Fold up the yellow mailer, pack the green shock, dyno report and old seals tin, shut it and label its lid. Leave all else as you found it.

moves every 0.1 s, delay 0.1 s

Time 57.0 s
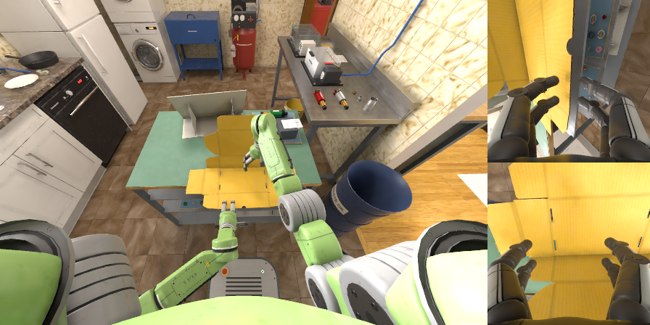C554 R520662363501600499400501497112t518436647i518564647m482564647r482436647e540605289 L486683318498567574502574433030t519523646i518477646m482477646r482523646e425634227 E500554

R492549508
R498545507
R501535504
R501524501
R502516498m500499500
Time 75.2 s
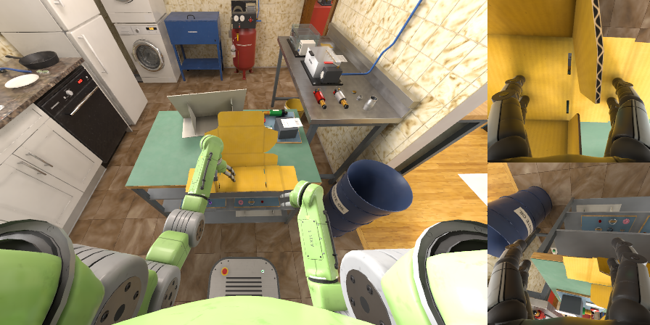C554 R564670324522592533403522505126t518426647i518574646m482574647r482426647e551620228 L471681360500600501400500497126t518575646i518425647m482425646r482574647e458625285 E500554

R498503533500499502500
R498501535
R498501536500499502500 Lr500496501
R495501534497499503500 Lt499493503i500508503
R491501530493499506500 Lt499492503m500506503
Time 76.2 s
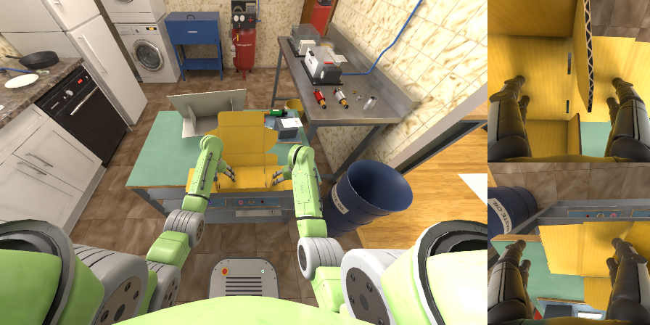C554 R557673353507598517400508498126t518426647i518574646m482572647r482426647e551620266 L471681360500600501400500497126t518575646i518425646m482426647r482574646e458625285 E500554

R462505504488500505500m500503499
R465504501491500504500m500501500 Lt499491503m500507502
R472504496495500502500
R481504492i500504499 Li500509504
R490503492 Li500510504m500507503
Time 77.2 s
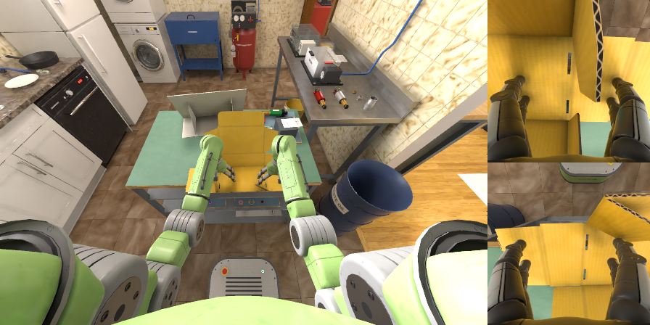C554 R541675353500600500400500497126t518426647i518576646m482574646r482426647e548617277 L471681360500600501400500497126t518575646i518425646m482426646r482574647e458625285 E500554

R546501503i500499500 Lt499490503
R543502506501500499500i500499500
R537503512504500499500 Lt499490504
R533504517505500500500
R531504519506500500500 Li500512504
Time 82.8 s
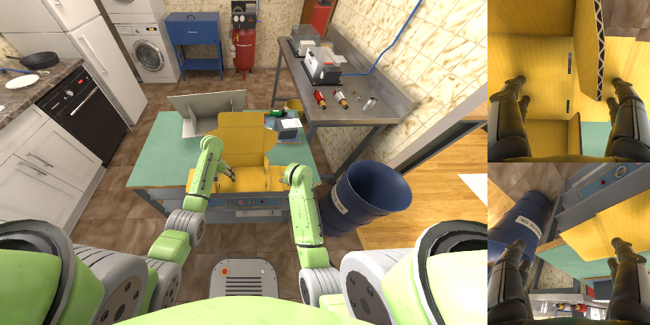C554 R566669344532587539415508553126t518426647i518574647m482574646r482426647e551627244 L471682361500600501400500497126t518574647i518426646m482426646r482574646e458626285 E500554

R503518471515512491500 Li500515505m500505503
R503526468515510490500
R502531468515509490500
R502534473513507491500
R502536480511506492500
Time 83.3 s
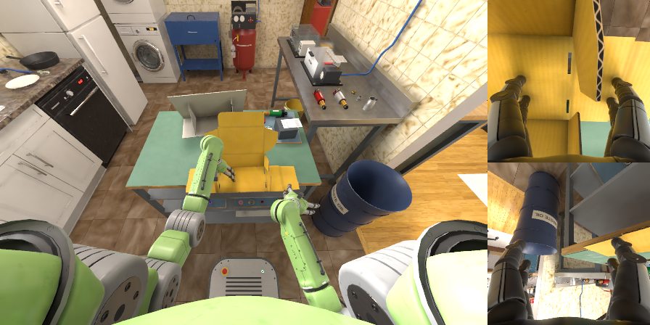C554 R569678327554567551430503571126t518426647i518574647m482574646r482426647e558630223 L471682361500600501400500497126t518574647i518426647m482426647r482574647e458626285 E500554

R501540492507504495500 Lt499489504m500505502
R499541503 Lm500505501
R499526506 Li500514505
R499510503
Lt499489503
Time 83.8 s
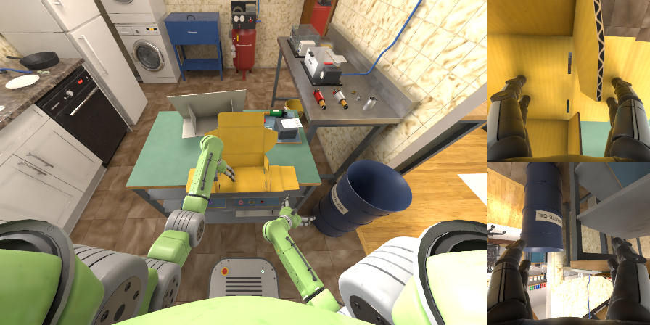C554 R570695323562557555434500575126t518426647i518574647m482574646r482426647e561634224 L471682361500600501400500497126t518574647i518426647m482426647r482574647e458626285 E500554

hold
Lt499490503r500497501
hold
R499500503
Li500514504
Lm500504501
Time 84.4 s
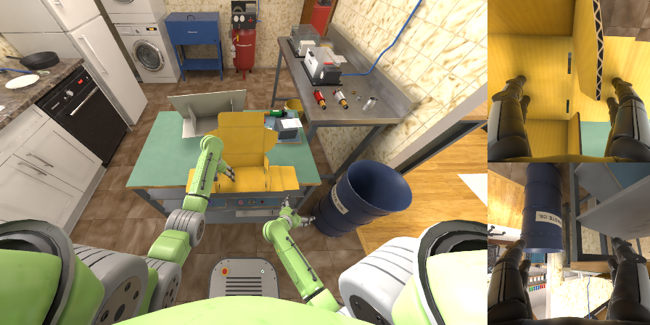C554 R570696323561557554434500575126t518426647i518574647m482574646r482426647e561634224 L471682361500600501400500497126t518574647i518426647m482426647r482574647e458626286 E500554

hold
Lt499490503
hold
R499501508 Lt499491503
R498502517
R498502523
R498502525 Lm500503502
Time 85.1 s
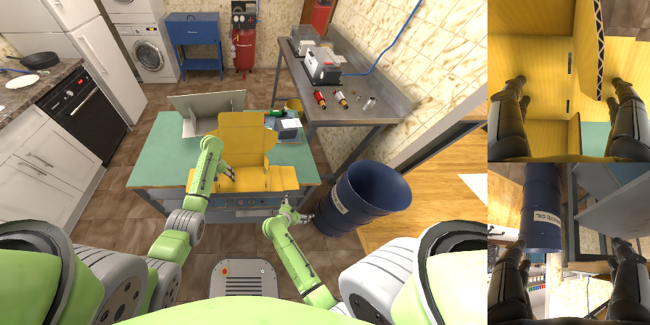C554 R569696327561557555434500575126t518426647i518574647m482574646r482426647e560635226 L471682361500600501400500497126t518574646i518426647m482427646r482574647e458626286 E500554

R498502520
hold
R501496504499499500500 Lt500491501i500509501m500507500r500493500
R504487503499497501500 Lt500488500i500512500m500512500r500488500
R506480504498495502500 Lt500486500i500513500r500487500
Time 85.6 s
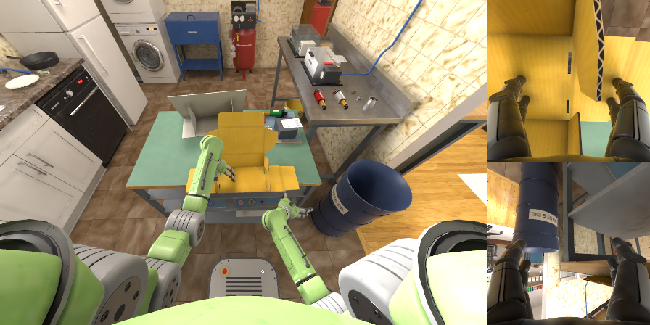C554 R570695333561558555433500574126t518426647i518574647m482574646r482426647e557636231 L471682361500600501400500497126t518575645i518426645m482426646r482574646e458626285 E500554

R507475504497493503500 Lt500484502i500517502m500516502r500484502
R505474504497493503500 Lt500484503i500519503m500518503r500482503
R502476504498494502500 Lt500485503i500520503m500518503r500482503
R499478504498494501500 Li500520503m500518502r500482502
R499479504498495502500m500501500 Lt500486502i500519503m500518502r500482502
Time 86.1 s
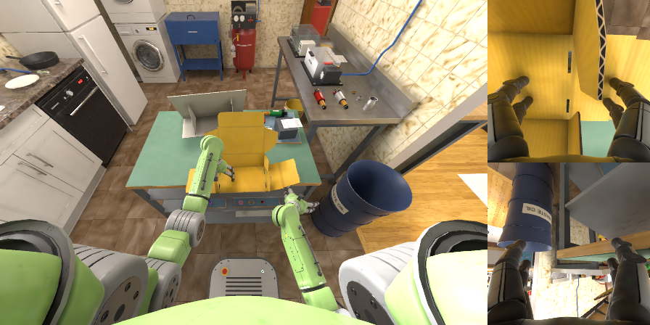C554 R572682334551563559425500566126t518426647i518574647m482573647r482426647e556632224 L471682361500600501400500497119t519568644i518433644m482433644r482566645e458627285 E500554

R495474505498494502500 Li500519503m500518502r500483502
R488465506497491503500 Lt500487502i500519503m500518502r500482502
R479459506495489503500e500496502 L498516496t500488502m500517502r500483502
R471460506494489503500e502500508 L498516496t500488502i500518502m500517502r500483502
R472468507494489504500e500498513 L498516496t500488502i500517502m500516502r500484502e499506496
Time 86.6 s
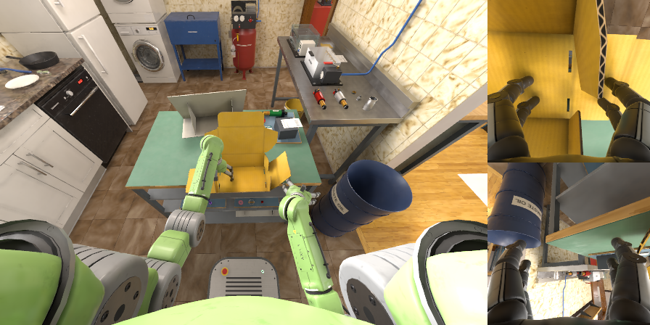C554 R566665336539568562415500553126t518426647i518574647m482573647r482426647e555629222 L471681361500600502400500497107t519562645i518439645m482444645r482557645e458626285 E500554

R480478510492490504500 Lt500488501
R487486511491490504500m500502499 L498516496t500488501i500516502m500514501r500485501
R489488511491490504500m500501500 Lt500488501m500514501
R494493507495495503500 L498516496t500489501i500515501r500486501
R501504500501503500500m500499500 L498515495t500489501m500513501r500486501
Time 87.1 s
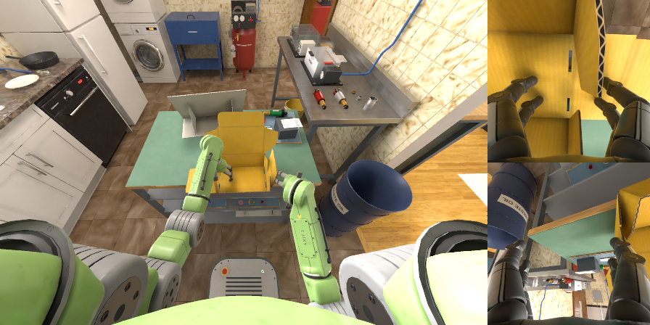C554 R557655340523578558407500537126t518426647i518572647m482575646r482426647e553628230 L471681361500600502400500497094t519555646i518445646m482450646r482551646e458627285 E500554

R506512494506508497500i500503499 Lt500489501i500515501r500486501
R507514492509509496500 L499515495498501500500t500489500i500514501m500513500
R513519492508510496500 Lt500489500i500514501r500487500
R524528494507511496500i500502499 Lt500490500m500512500
R526534497505511496500i500500499 Lt500492500m500512500r500487500
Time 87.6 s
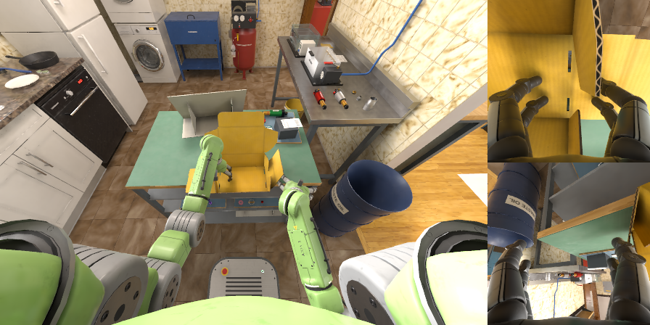C554 R563662336536570562414500550126t518426647i518575647m482573647r482426647e555629224 L471681361500600502400500497079t519546646i518451646m482459646r482546646e458627285 E500554

R518534497504510497500i500499500m500501500 L499514496t500491500m500512500r500487500
R511532498504508497500 Lt500489500i500513500m500512500r500487500e499499495
R509532497503508497500 L498514495t500488500m500510500
R506524498502507498500 Lt500488500i500513500m500505500r500488500
R502511500 L499513496t500488500i500513501m500505500r500496501
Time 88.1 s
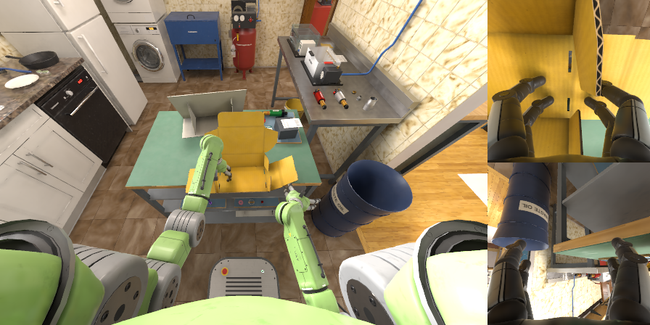C554 R572679334549564559423500564126t518426647i518574646m482574647r482426647e555633222 L471681361500600501400500498067t519541647i518458646m482468646r482533646e458626285 E500554

R500503500 L499513496t500488500i500512501r500496501
Lt500488499i500512500r500497500
L499513495t500494499i500512500m500504500r500496500
Lt500494500
L498512495t500496500i500512500
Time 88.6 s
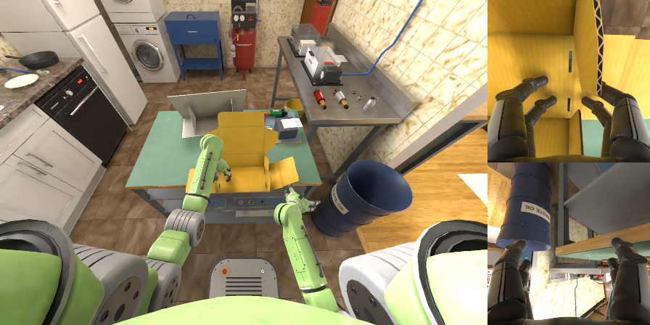C554 R572680334551563559424500565126t518426647i518574646m482574647r482426647e555633222 L472681360501600501400501498053t519530646i518461646m482473646r482530646e458626285 E500554

Li500512500
Lt500499500i500508500r500499500
Lt500489497i500516497m500515496r500485496
Lt500479493i500531492m500529489r500470490
Lt500472489i500541486m500535483r500464484
Lt500481494i500528491m500518491r500478491
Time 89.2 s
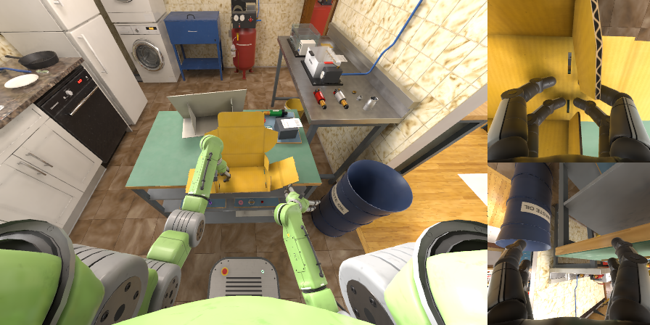C554 R572680334551563559424500565126t518426647i518574646m482574647r482426647e556633222 L471682359500600500400500498019t518516642i518481642m482494640r482509640e458626284 E500554

R500500499 Lt500516507i500487507m500479508r500518507
R500500498 Li500480509m500478508r500520508
L500505498t500522508i500481507r500520507
L499500500500500500500t500518505i500484504m500484504r500516504
R499500501 Lt500516504i500486503m500486503r500514503
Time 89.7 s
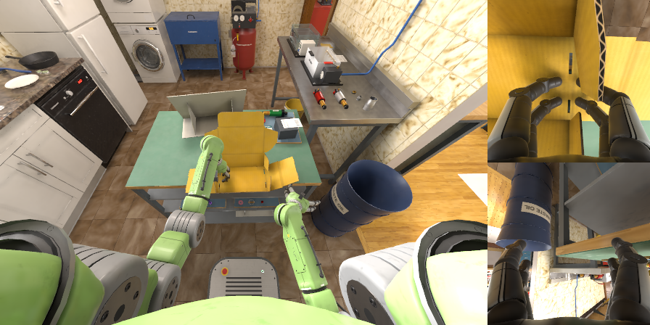C554 R572680334551563559424500565126t518426647i518574646m482574647r482426647e555633222 L471681360500600501400500498024t519520645i518480645m482480645r482520645e458626284 E500554

Lt500512503i500489503m500489502r500511502
L499504499i500493502
Lm500496501r500504501
Lt500504500i500496501m500499500r500501500
L498499498t500503500i500497501m500501500r500499500
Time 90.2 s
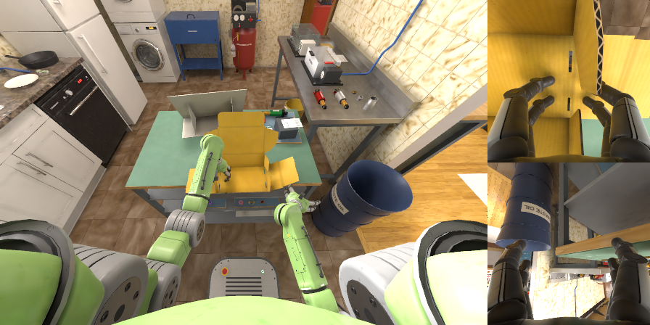C554 R572680333551563559424500565126t518426647i518574646m482574647r482426647e556633222 L472680360500600501400500498044t519531648i518471647m482468648r482532647e458626284 E500554

L497492498t500501500i500498501m500502500r500498500
L496487505496500500500t500495499m500504499r500496499
L495487513490500500500t500494499i500504499m500505499r500495499
L496489517487500500500t500495499i500505498
L498494511491500499500
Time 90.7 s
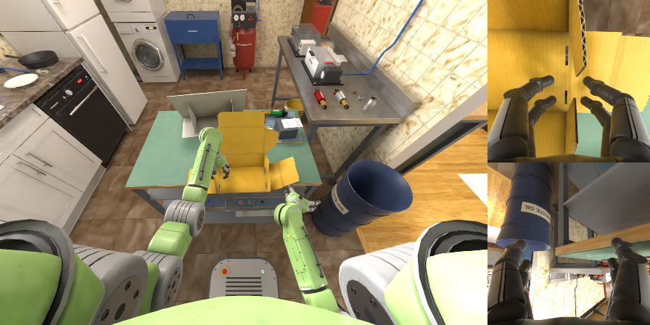C554 R572680333551563559424500565126t518426647i518574646m482574647r482426647e556633221 L470676363500600491400500498042t519528647i518471648m482472647r482528647e459621290 E500554

Lt500498500
L499500498500500500500t500499500i500501500
hold
hold
hold
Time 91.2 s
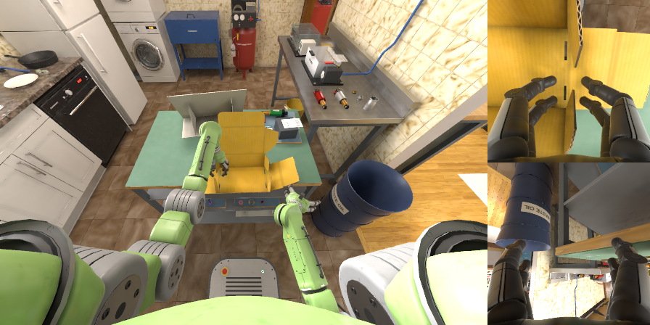C554 R572680333551563559424500565126t518426647i518574646m482574647r482426647e556633221 L470675364501599486400500498037t519526647i518474646m482474647r482526646e459616297 E500554

hold
hold
L498496507495500500500
L497491515489500500500t500497500i500502500m500503500r500497500
L497488520487500500500t500495500i500505500m500505500r500495500
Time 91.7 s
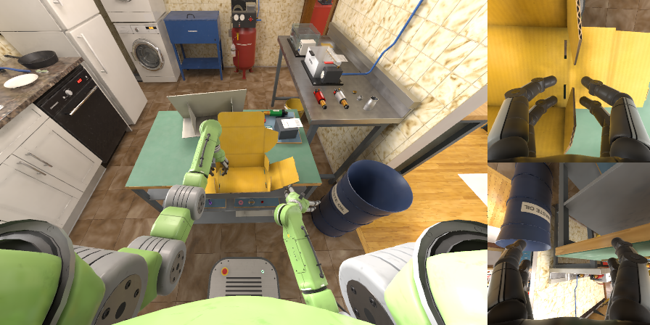C554 R572680333551563559424500565126t518426647i518574646m482574647r482426647e556633221 L469674367501598481400500498036t519526647i518474646m482474647r482526646e459615300 E500554

R500500500 L497490518487500500500t500495500m500505500
L498492511t500495500i500505500m500505500r500495500
L499494503498500499500t500495500i500505500m500505500r500495500
L499498498t500495500i500504500m500505500r500495500
Lt500495500i500505500m500505500r500495500
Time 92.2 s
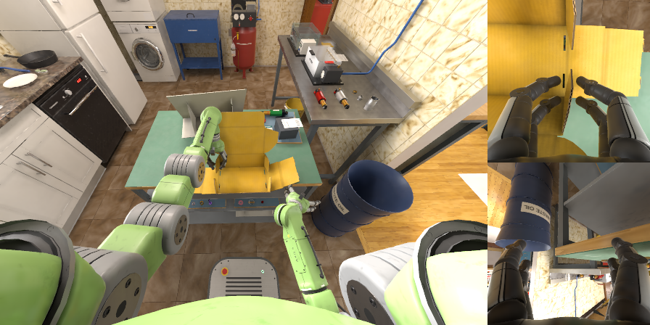C554 R572680332551563558424500565126t518426647i518574646m482574647r482426647e556633220 L468671371501594466400500498021t519518647i518481646m482481647r482519646e460599317 E500554

L500499499t500495500i500505500m500505500r500495500
Lt500495500i500505500m500505500r500495500
Lt500495500i500505500m500505500r500495500
Lt500495500i500505500m500505500r500495500
Lt500497500i500505500m500501500r500495500
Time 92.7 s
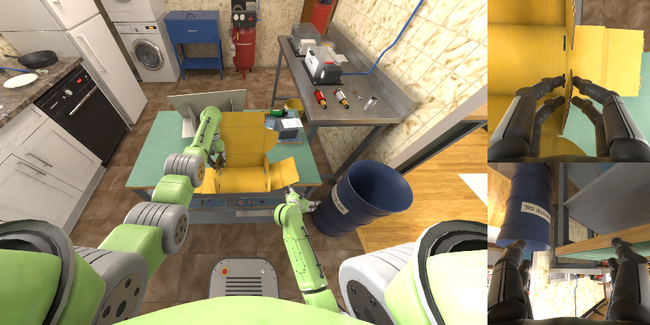C554 R572680333551563558424500565126t518426647i518574646m482574647r482426647e556633221 L468671372501594466400500498006t519510647i518488646m482487647r482512647e460599317 E500554

Lt500501500i500505500m500500499r500495500
Li500505500r500495500
Lt500498499i500501499m500502499r500499499
Lt500491497i500508496m500511496r500492496
Lt500485494i500516492m500519492r500485492
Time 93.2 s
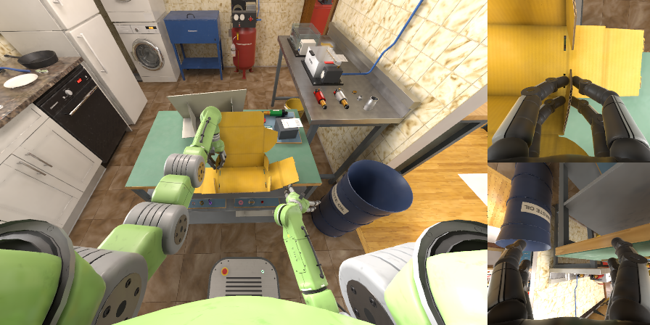C554 R572680333551563559424500565126t518426647i518574646m482574647r482426647e556633221 L468671372501594466400500498001t519510647i518493647m482488646r482506647e460599317 E500554

Lt500484492i500522488m500523489r500480489
hold
Lm500520490r500480489
hold
L499498498
L499497497
L499498496
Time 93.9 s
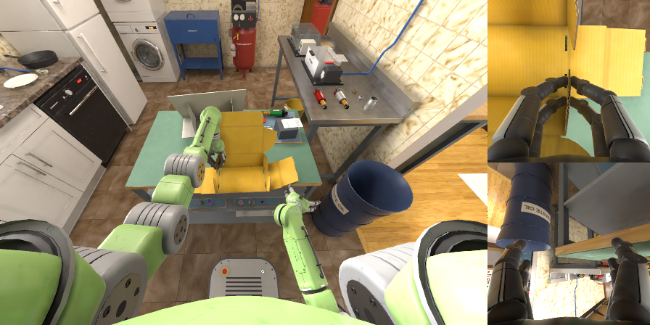C554 R572680333551563559424500565126t518426647i518574646m482574647r482426647e556633221 L468671372501594466400500498000t519507646i518493646m482491646r482505645e460599317 E500554

hold
hold
L500499498502500500500
L504501495508500501500
L508503491515500501500
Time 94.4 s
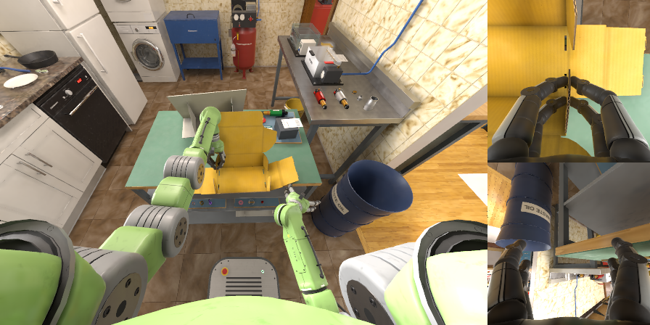C554 R572680333551563559424500565126t518426647i518574646m482574647r482426647e556633221 L468670371501594467400500498000t519507646i518493646m482491646r482505645e459600315 E500554

L506503488518500501500
L503504487519500500500
L501505488519500500500
L500507489519500501500
L500507491519500501500
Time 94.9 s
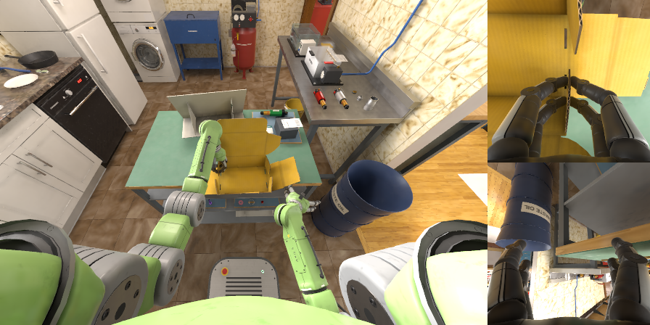C554 R572680333551563559424500565126t518426647i518574646m482574647r482426647e556633221 L470673367500600498400500498000t519507646i518493646m482491646r482505645e459618293 E500554

L500507492518500501500
L500504494512500500500
L500502497504500500500
L500499502495500500500
L500497505489500500500
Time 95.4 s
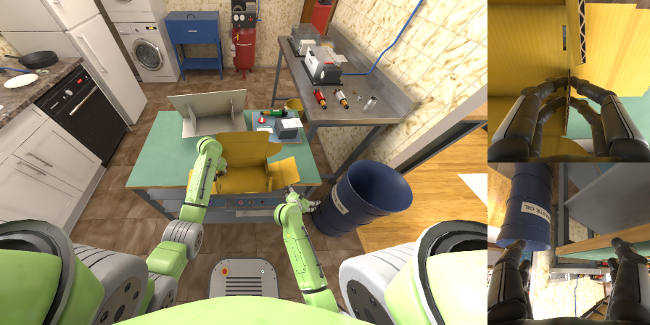C554 R572680333551563559424500565126t518426647i518574646m482574647r482426647e556633221 L470675365499598522400500498000t519506646i518493646m482491646r482505645e457628277 E500554

L499494506487500499500
L499494506487500499500
L500493505487500500500
L500493504488500500500t500489495i500516492m500515493r500484492
L499495502492500500500t500496499i500506498m500505498r500494498
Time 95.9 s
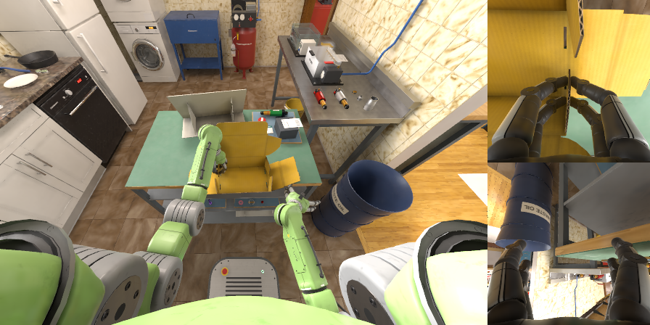C554 R572680333551563558424500565126t518426647i518574646m482574647r482426647e556633221 L470673367500600500400500498000t519507646i518493646m482491646r482505645e459619291 E500554

Lt500501500i500499500m500499500r500501500
L499499499t500501500i500499500m500499500r500501500
Lt500502499i500499499m500499499r500502499
Lt500502499i500498499m500498499r500502499
Lt500506500i500494500m500494500r500507500
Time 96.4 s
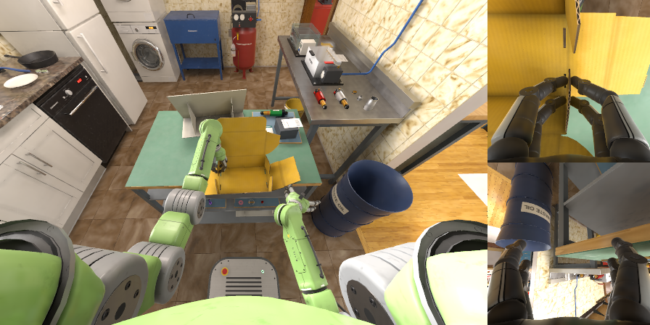C554 R572680333551563559424500565126t518426647i518574646m482574647r482426647e556633221 L470672368500600493400500498002t519509647i518491646m482489646r482507646e459615296 E500554

Lt500511501i500488501m500489501r500513501
Lt500512501i500487501m500488501r500514501
Lm500493501
hold
Lm500499500r500503500
